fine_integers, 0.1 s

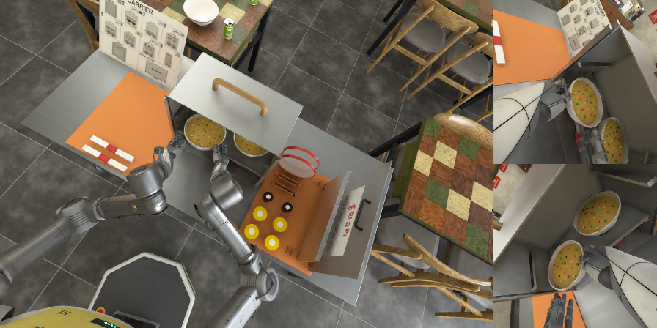R 682 -88 248, 30 90 -31, 67 -43 -61, 39, tips 30 105 101, 29 155 105, 5 164 113, -19 156 105. L 675 -78 248, 57 -76 -32, -50 -62 60, 39, tips 30 -104 101, 29 -154 105, 5 -165 111, -19 -157 105. Base. Camera 362 -209 1077, 37 -5 -93, 29 -94 17
68185,-8751,24761,-18916,-5452,-8047,3851,3044,10463,10110,2930,15483,10465,466,16386,11280,-1874,15630,10542,67461,-7819,24812,20167,-2455,10091,3929,3040,-10429,10088,2867,-15436,10503,466,-16520,11058,-1917,-15683,10485,0,0,0

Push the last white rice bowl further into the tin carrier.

66286,-5985,24505,-19699,-3760,-8073,3884,3042,10466,10107,2874,15485,10439,466,16786,10780,-1866,15672,10495,65904,-7490,24548,19962,-3521,8273,3887,3004,-10437,10082,2864,-15436,10502,516,-16575,11072,-1922,-15673,10499,-4,1,-3
